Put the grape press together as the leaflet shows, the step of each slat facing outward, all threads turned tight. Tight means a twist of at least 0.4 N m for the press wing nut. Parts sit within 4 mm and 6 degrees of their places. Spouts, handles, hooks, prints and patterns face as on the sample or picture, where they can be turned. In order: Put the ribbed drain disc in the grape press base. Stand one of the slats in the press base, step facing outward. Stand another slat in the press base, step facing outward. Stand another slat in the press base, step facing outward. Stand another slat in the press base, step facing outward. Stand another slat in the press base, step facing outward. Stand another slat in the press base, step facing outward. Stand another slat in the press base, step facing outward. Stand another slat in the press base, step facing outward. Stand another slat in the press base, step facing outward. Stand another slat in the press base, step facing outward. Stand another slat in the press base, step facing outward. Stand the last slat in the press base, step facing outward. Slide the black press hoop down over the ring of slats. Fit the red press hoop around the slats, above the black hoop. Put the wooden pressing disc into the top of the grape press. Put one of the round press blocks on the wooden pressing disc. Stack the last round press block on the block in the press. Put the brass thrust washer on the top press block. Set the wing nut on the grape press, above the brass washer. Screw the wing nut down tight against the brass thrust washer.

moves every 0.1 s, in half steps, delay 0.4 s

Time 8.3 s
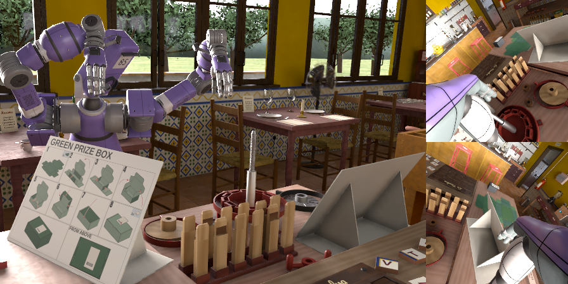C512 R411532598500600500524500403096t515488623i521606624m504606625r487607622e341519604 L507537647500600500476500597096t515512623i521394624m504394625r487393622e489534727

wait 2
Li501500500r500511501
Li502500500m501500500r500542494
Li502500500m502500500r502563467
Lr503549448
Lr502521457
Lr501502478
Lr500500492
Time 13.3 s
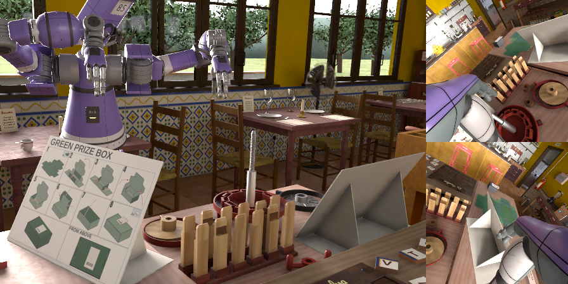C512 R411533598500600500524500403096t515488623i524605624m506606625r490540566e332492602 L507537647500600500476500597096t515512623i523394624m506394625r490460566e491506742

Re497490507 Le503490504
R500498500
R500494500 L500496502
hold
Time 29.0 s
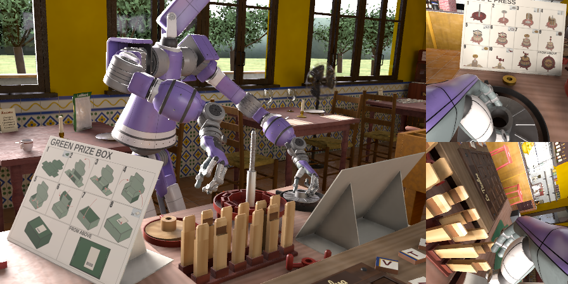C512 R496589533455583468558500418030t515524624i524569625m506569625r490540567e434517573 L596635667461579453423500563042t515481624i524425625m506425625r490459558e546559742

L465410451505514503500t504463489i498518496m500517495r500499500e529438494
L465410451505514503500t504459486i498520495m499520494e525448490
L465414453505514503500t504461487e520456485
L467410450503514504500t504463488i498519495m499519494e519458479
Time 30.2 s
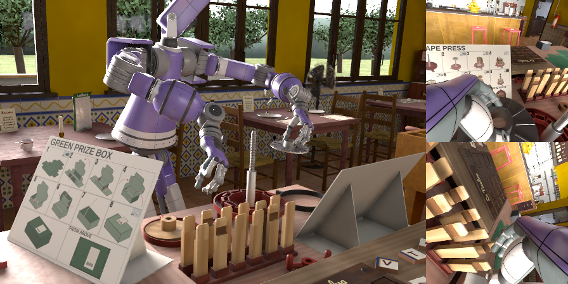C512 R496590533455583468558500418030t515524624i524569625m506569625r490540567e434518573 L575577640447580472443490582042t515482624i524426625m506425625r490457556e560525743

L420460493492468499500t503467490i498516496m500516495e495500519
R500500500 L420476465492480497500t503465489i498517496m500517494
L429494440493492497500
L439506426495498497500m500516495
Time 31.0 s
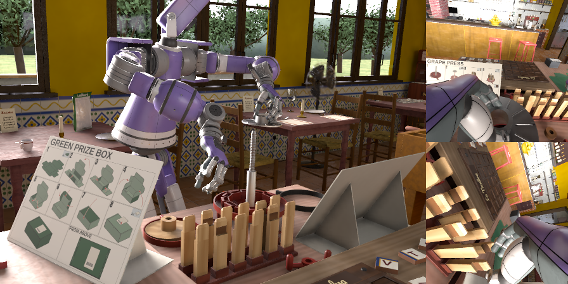C512 R496590533454583467558500418030t515524624i524569625m506569625r490540567e435518573 L546556630459579455424498565042t515482624i524426625m506425625r490457556e561517743

Lt502475494i499512498m500512497
Lt502476495
Lt502477495m500511497
L502502498502500500500i498511498
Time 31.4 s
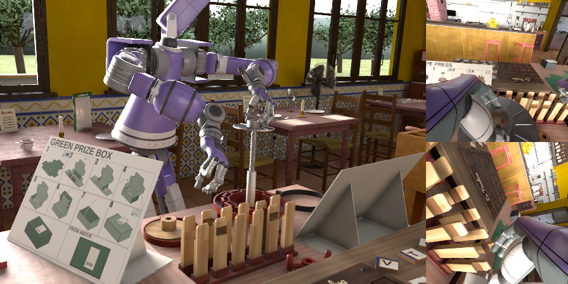C512 R496590533454583467558500418030t515524624i524569625m506569625r490540567e434518573 L539558620460579454424500565042t515482624i524426625m506425625r490457556e563520731

L502508498504500497500t502476495
L502518498506500497500t503473493i498513497m499513496
L502532498t503469491i498515496m499515495
L502550498502500498500t503468491i498516496
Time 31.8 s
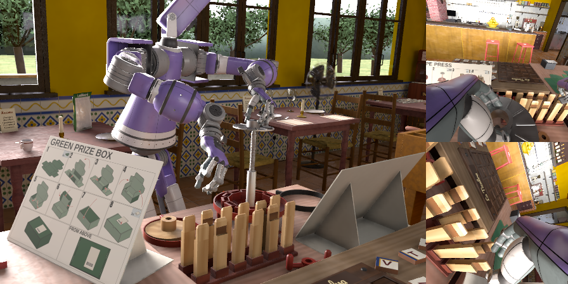C512 R496590533454583467558500418030t515524624i524569625m506569625r490540567e434518573 L539558620460579454424500565042t515482624i524426625m507425625r490457556e563520731

L500568500t504466489i499517496m500516494
L500578500t504465489e492540497
L500584502t503466490m500516495e490542497
L500582502t503468490i498516496e490544497
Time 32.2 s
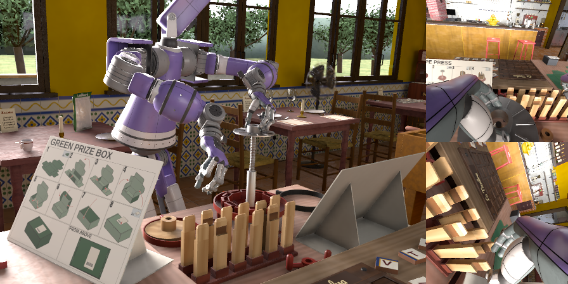C512 R496590533454583467558500418030t515524624i524569625m506569625r490540567e434518573 L539563619461581456424499565042t515482624i523426625m506425625r490457556e562521729

L498584502t503470492i498515497m500515496
L498566500500500500500t502472492i498513497m500513496
L500550500t502474494m500512497
L500534500t502475494i498512498
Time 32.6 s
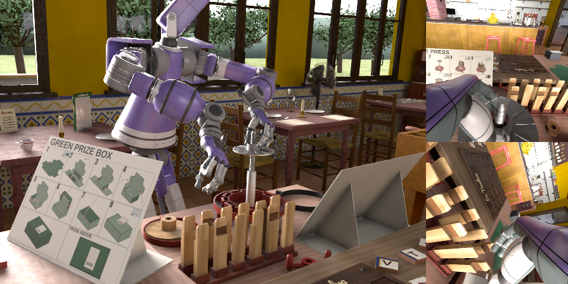C512 R496590533454583467558500418030t515524624i524569625m506569625r490540567e434517573 L539581619461581456424499565042t515482624i524426625m506425625r490457556e561530729

L500526500t502476494
L500522500m500512497
L500520500t502475494i499513497m500513496
L500512500t502472493i499515497m500514496
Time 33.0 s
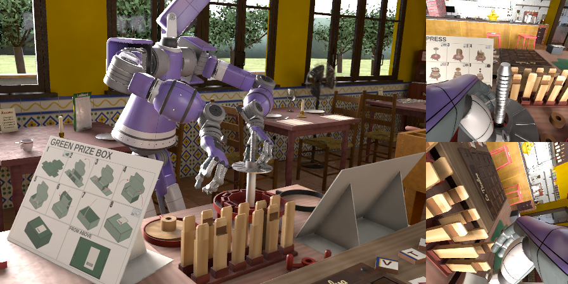C512 R496590533454583467558500418030t515524624i524569625m506569625r490540567e434518573 L539594619461581457424499566042t515482624i524426625m506425625r490457556e558539728

Lt502471492m500515495
L500498502
hold
hold
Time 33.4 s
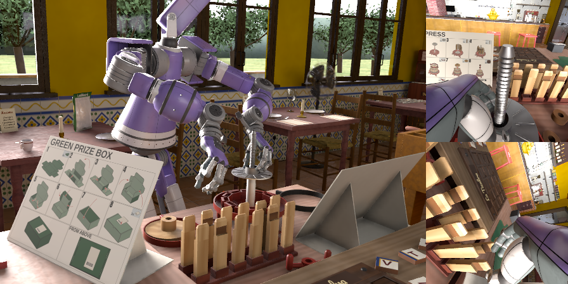C512 R496590533454583467558500418030t515524624i524569625m506569625r490540567e434518573 L539599619461581456424499565042t515482624i524425625m506425625r490457556e557542728

L500508500
L500524500t503472493i498514497m499514496
L500542500e491518493
L500556500
L500562500
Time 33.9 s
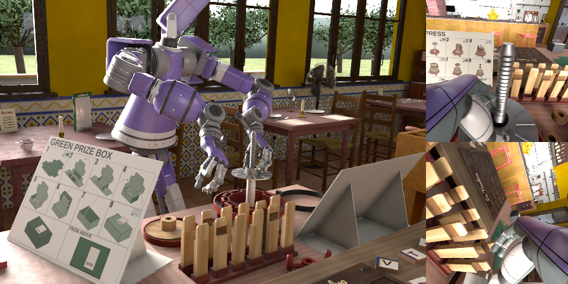C512 R496590533454583467558500418030t515524624i524569625m506569625r490540567e434518573 L539599619461581456424499565042t514482624i524426625m507425625r490457556e557543728

L500566502
L500564502
L500562500
L500556500
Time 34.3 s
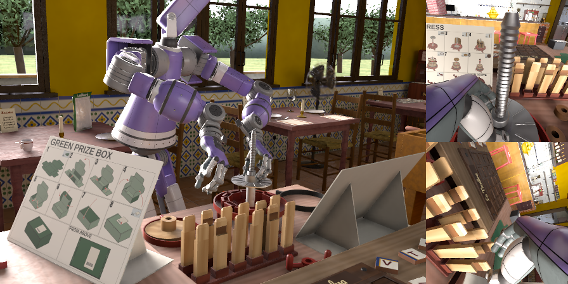C512 R496590533454583467558500418030t515524624i524569625m506569625r490540567e434518573 L539608619461581456424499566042t515482624i524426625m506425625r490457556e555547727

L500542500e486518490
L500526500
L500518500
L500512502
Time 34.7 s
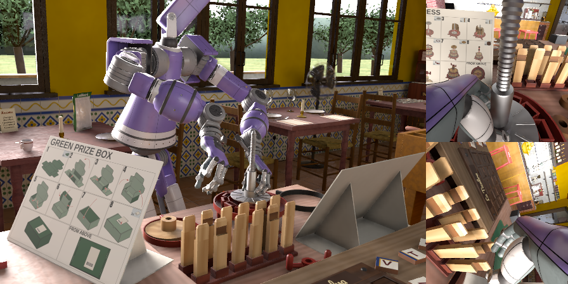C512 R496590533454583467558500418030t515524624i524569625m506569625r490540567e434518573 L539622619461581457424499566042t515482624i524425625m506425625r490457556e550555725

hold
hold
R504506497 Lt501482496i499509498m500509497
R507514491 Lt500496500i500502500m500502500
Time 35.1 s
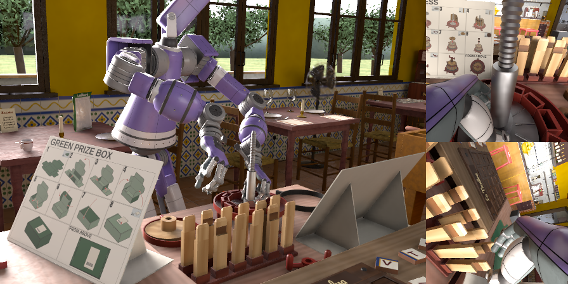C512 R496590533454583467558500418030t515524624i524569625m506569625r490540567e434518573 L539630619461581456424499566042t515482624i524425625m506425625r490457556e547559724

R512526484 Lt500501500i500499500m500499500
R516532482 L500498502t500501500i500498500m500499500
R514526484 Lt500501500i500498500m500498500
R510516488 L502496500t500502500i500498500m500498500
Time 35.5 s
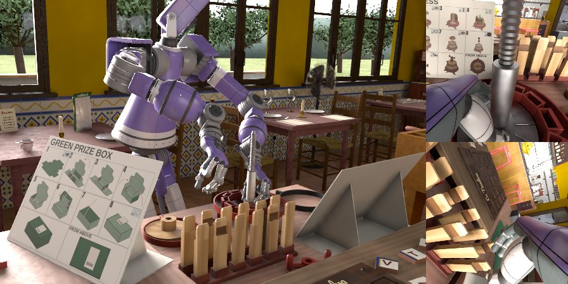C512 R496590533454583467558500418030t515524624i524569625m506569625r490540567e435518573 L539630619462581456424499565042t515482624i524425625m506425625r490457556e547559724

R505508495 Lt500507500i500494500m500494500r500501502
L502494502t500510500i500489500m500489500r500502506
L505484507m500491500r500503507
L510466513t500504500r500501506
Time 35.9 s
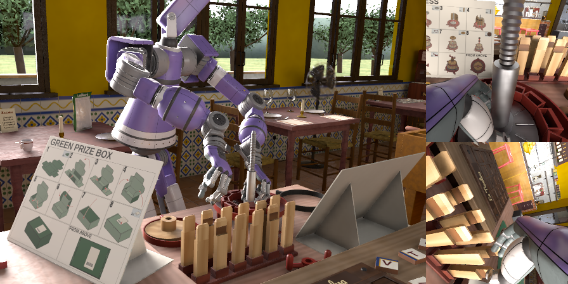C512 R499596529454583468558500418030t515524624i524569625m506569625r490540567e439521574 L539630620461581456424499565047t515485625i524423625m506423625r490457556e547559724

L522442523m500499500r500500504
L534426538500498500500
L548440556500490500500e527448559
L561468572500482500500
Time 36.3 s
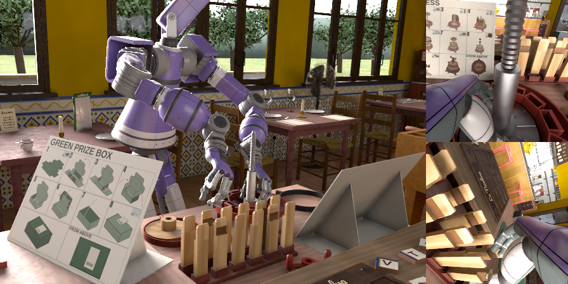C512 R499597529454583467558500418030t515524624i524569625m506569625r490540567e440522574 L540628620461581456424499565066t515494625i524413626m506413625r490459562e548558725

L570488581500476502500
L570498581500476500500
L572502580500476500500
L572504580500474500500e488482558
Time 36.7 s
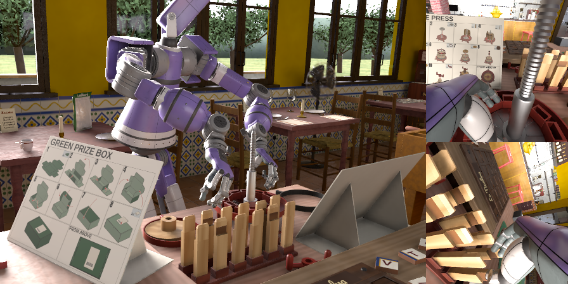C512 R499597529454583467558500418030t515524624i524569625m506569625r490540567e440522574 L547615628463582455422500563068t515495625i524412625m506412625r490459565e554548735

L573504584502474500500
L573504584502474500500
L571504583500474500500
L573502582500474498500
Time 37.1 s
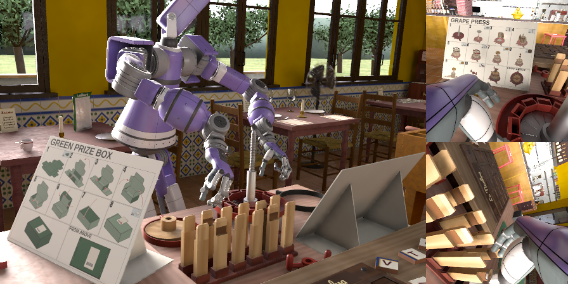C512 R499597529454583467558500418030t515524624i524569625m506569625r490540567e440522574 L563613645472581449412499548068t515495625i524412625m506412625r490459565e552545751

L572502578500474498500
L567504573500476500500e492484527
L548502556500482500500
L534500538502488498500
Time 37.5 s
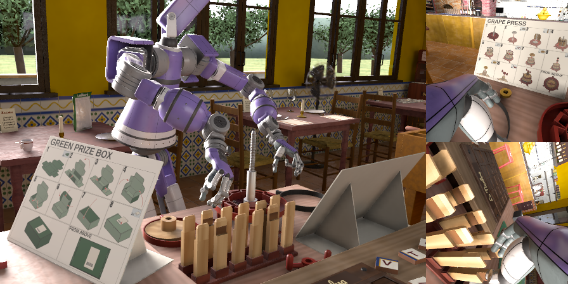C512 R499597529454583467558500418030t515524624i524569625m506569625r490540567e440522574 L579614663482582445405499530068t515495625i524412625m506412625r490459565e549541762

L514500516
L505502505500498500500
hold
hold
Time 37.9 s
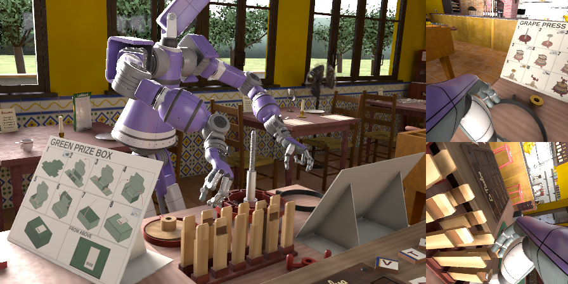C512 R499597529454583467558500418030t515524624i524569625m506569625r490540567e440522574 L594615679492582443401500513068t515495625i524412625m506412625r490459565e547538769

R500512500t500502500i500498500m500497500
R500524500t500504500i500496500m500495500
R500534500500502500500i500496500m500495500
R502538498t500504500i500496500m500495500
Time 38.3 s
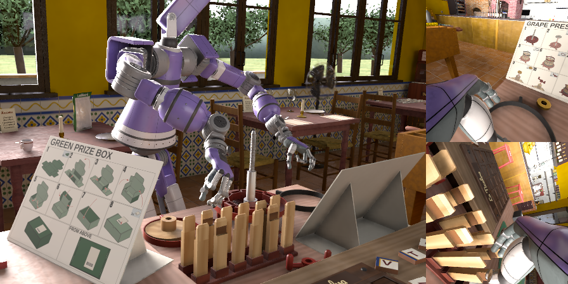C512 R499597529454583467558500418030t515524624i524569625m506569625r490540567e440522574 L596615681494582443401500511068t515495625i524412625m506412625r490459565e547538769

R502536500500502500500t500503500i500496500m500495500e517514506
R500526500t500503500i500496500m500495500e513508504
R500514500t500503500i500495500m500495500
Rt500503500i500495500m500495500
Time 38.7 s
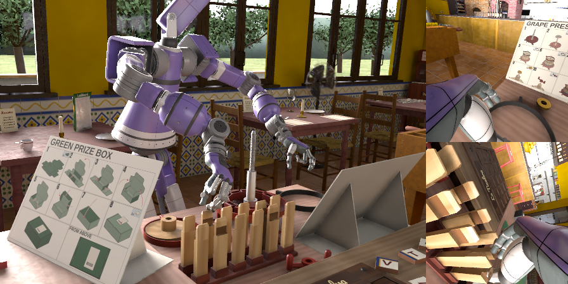C512 R499601528454583468557500418023t515527624i524566625m506565625r490540567e441524575 L596615681494582443401500511068t515495625i524412625m506412625r490459565e547538769

Rt500504500i500495500m500495500
R500500500t500504500i500495500m500494500
Rt500504500i500495500
Rt500499500i500495500m500500499
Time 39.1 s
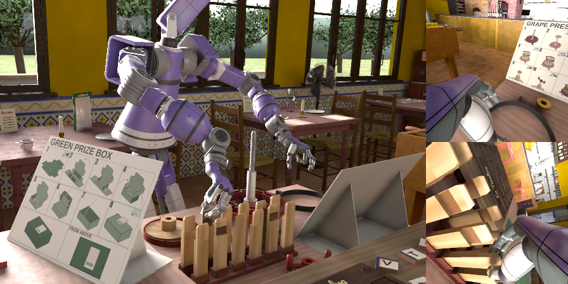C512 R499607528454583468556500417014t515531624i524561625m506559626r490540567e444527576 L596615681494582443401500511068t515495625i524412625m506412625r490459565e547538769

Rt500509497i499496498m500495497r500500499
Rt502525490i497490495m499488493r500500497
Rt505539480i496484491m498481489
Rt506541478i496481491m498480488r500500497
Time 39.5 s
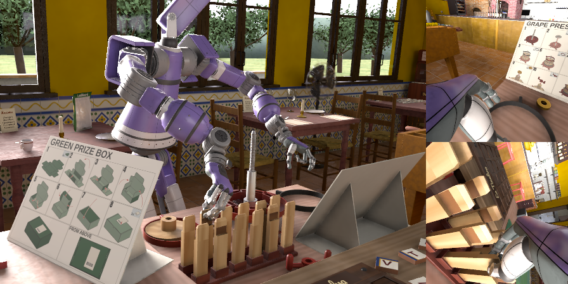C512 R499607528454583468556500417006t515533625i524555626m506553626r490540567e444527576 L596615681494582443401500511068t515495625i524412625m506412625r490459565e547538769

Ri494482491r500500497
Rr500500497
Ri496480490r500500497
Rr500501497
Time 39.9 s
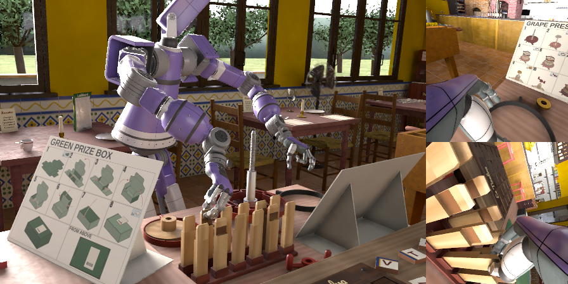C512 R499608528454583468556500417003t515535624i525553625m506552625r490540564e444527576 L596615681494582443401500511068t515495625i524412625m506412625r490459565e547538769

hold
Rt505539478r500496501
hold
hold
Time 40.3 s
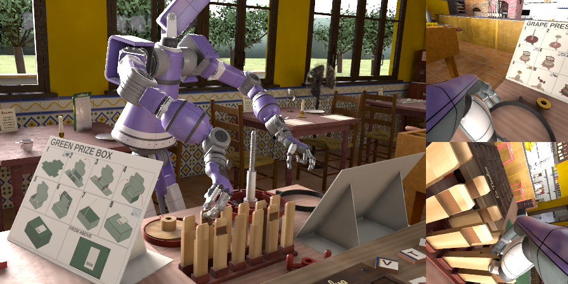C512 R499607528454583468556500417002t516536624i524554625m506553625r490540560e444527576 L596615681494582443401500511068t515495625i524412625m506412625r490459565e547538769

hold
hold
hold
hold
hold
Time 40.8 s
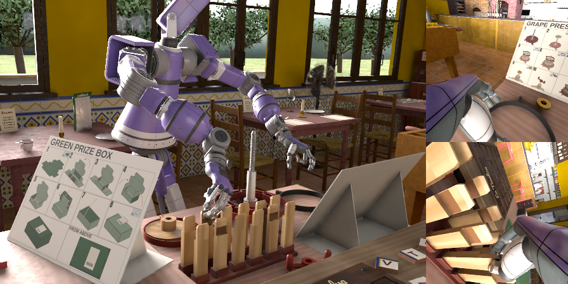C512 R499607528454583468556500417002t516536624i524553625m506553625r490537560e444527576 L596615681494582443401500511068t515495625i524412625m506412625r490459565e547538769

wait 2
R500484500
R500462500
R500430500
R500408500
R500394500e475446492
R500390500e477446493 L500500500
R500386500e479450497
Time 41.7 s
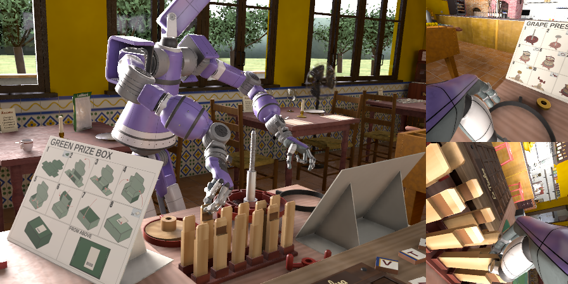C512 R499602528454583468557499418002t516536624i524553625m506553625r490537560e443525575 L596615681494582443401500511068t515495625i524412625m506412625r490459565e547538769

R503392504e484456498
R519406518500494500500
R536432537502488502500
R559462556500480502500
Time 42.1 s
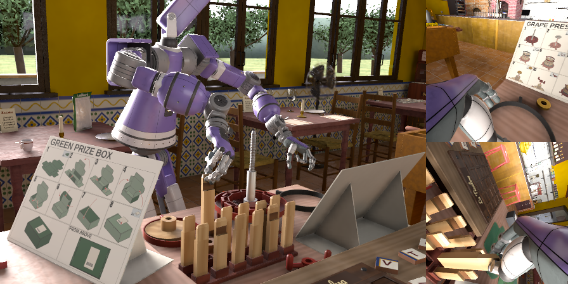C512 R499579528454583468557499418002t516536624i525553625m506553625r490537560e437515573 L596615681494582443401500511068t515495625i524412625m506412625r490459565e547538769

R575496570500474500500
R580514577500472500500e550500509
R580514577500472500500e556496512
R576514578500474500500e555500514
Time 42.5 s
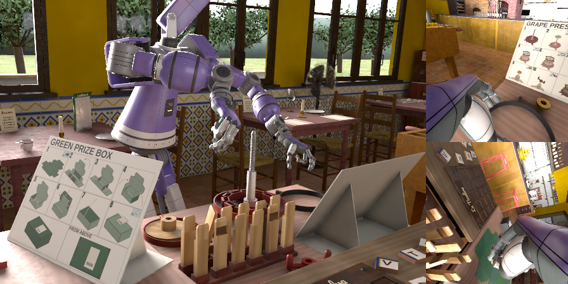C512 R505561534456583466562500421000t516547620i524550624m505544621r490537560e436507573 L596615681494582443401500511068t515495625i524412625m506412625r490459565e547538769

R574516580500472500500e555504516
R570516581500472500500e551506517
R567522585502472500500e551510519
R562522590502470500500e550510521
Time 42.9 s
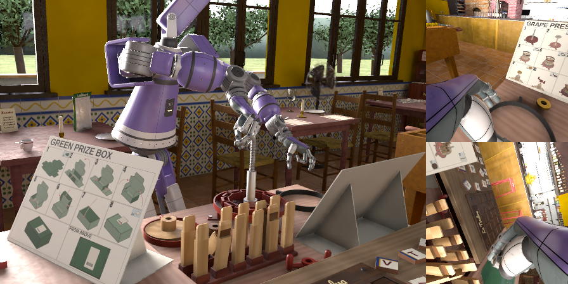C512 R522563550464583457577500436000t516547620i524550624m505544621r490537560e446506575 L596615681494582443401500511068t515495625i524412625m506412625r490459565e547538769

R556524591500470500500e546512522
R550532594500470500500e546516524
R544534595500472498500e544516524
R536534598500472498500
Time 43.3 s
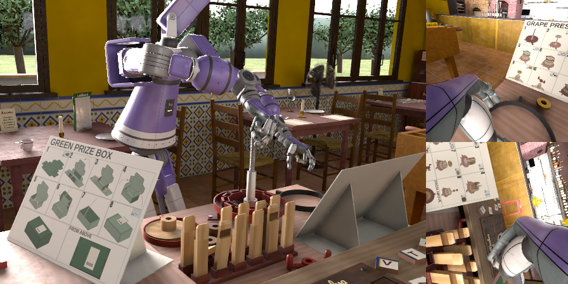C512 R538567567474583451588500453000t516547620i524550624m505544621r490537560e458508579 L596615681494582443401500511068t515495625i524412625m506412625r490459565e547538769

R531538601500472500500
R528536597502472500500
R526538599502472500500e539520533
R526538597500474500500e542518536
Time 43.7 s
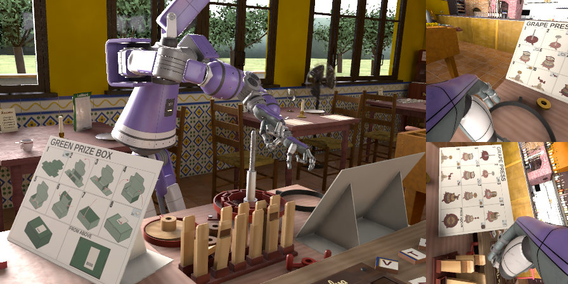C512 R549574588485583446597500474000t516547620i524550624m505544621r490537560e468510584 L596615681494582443401500511068t515495625i524412625m506412625r490459565e547538769

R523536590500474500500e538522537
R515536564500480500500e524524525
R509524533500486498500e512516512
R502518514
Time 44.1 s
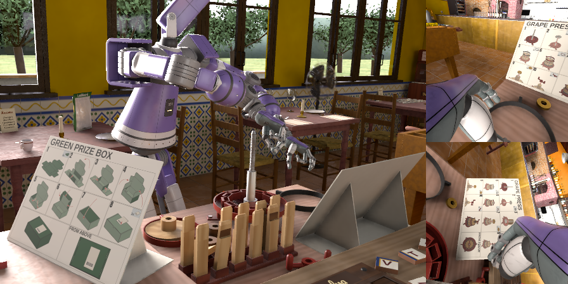C512 R556581610497583444600500494000t516547620i524550624m505544621r490537560e477516590 L596615681494582443401500511068t515495625i524412625m506412625r490459565e547538769

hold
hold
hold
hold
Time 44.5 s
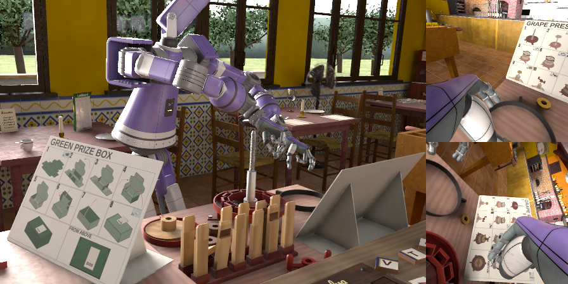C512 R559588622504583444600500508000t516547620i524550624m505544621r490537560e483520596 L596615681494582443401500511068t515495625i524412625m506412625r490459565e547538769

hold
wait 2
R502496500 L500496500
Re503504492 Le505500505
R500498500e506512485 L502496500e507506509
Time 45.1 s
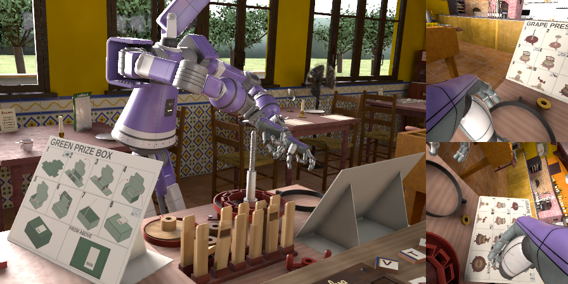C512 R559588622505583444600500508000t516547620i524550624m505544621r490537560e483520596 L596615681494582443401500511068t515495625i524412625m506412625r490459565e547538769

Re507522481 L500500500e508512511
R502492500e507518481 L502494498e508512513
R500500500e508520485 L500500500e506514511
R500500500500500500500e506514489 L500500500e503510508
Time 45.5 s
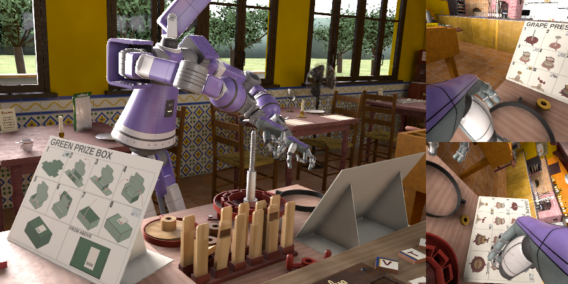C512 R559589622504583444600500508000t516547620i524550624m505544621r490537560e483520596 L596615681494582443401500511068t515495625i524412625m506412625r490459565e547538769

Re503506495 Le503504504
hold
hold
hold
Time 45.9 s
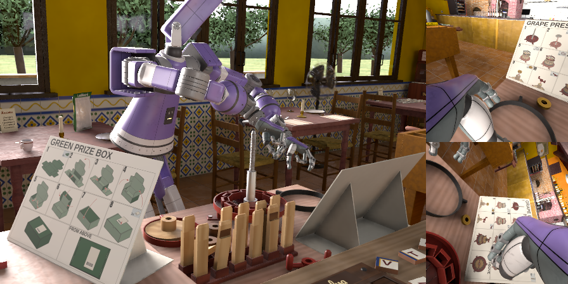C512 R559588622505583444600500508000t516547620i524550624m505544621r490537560e485525592 L596615681494582443401500511068t515495625i524412625m506412625r490459565e548541772

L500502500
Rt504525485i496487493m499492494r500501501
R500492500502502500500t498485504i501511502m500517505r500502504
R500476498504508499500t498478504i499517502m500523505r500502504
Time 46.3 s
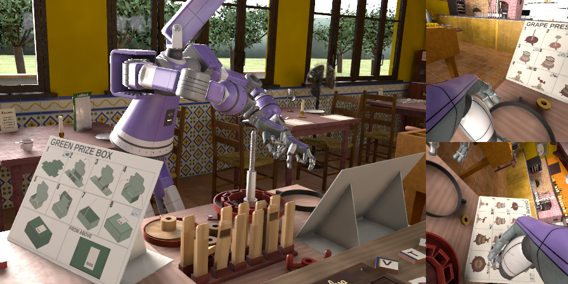C512 R559588622505583444600500508000t516547620i524550624m505544621r490537560e485526591 L596615681494582443401500511068t515495625i524412625m506412625r490459565e549541772

R501458480508518497500t497474504i498518502r500502504
R499450452511530494500t499484502i499512501m500513502
R497468426513534494500i499505500m500506500
R496498406513532494500e461500469
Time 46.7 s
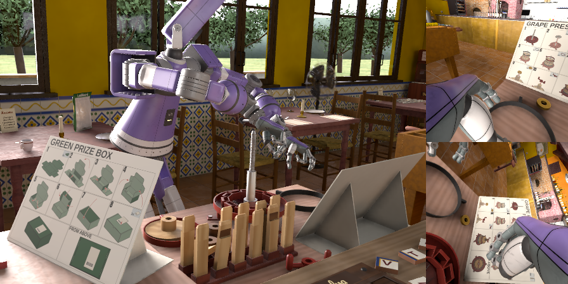C512 R559587622504583445600500507000t517546620i527555624m506550622r490538563e485526591 L596615681494582443401500511068t515495625i524412625m506412625r490459565e549541772

R495520396513530494500t501500501m501501500e457510468
R495526394513528494500m501500500e460516472
R493528396511528494500e462520475
R491524396511528494500e465516479
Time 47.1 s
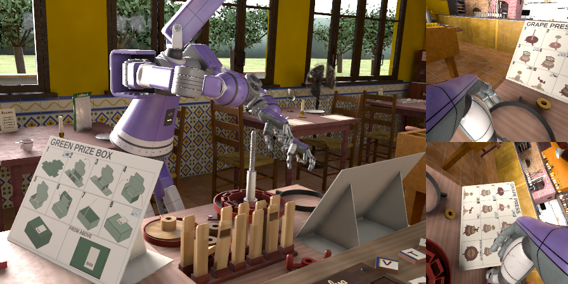C512 R559579610496588452599496485031t515524624i524570626m506569626r490540566e482523588 L596615681494582443401500511068t515495625i524412625m506412625r490459565e549541772

R481526400511530494500e465516481
R471528397513532494500e461516479
R461526401513532494500e459514480
R452526406513532494500e452512479
